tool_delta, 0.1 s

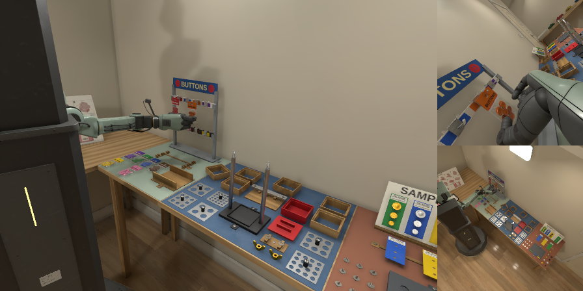R -134 320 1213, 62 7 78, 79 -3 -62, 29, tips 22 23 128, 22 90 131, 8 53 89, -13 48 80. Base. Camera 552, 2 36 93, 100 -4 0

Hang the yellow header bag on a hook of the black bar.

R500500495500500500499t500500500i500501500m500500500r500500500 B500500500
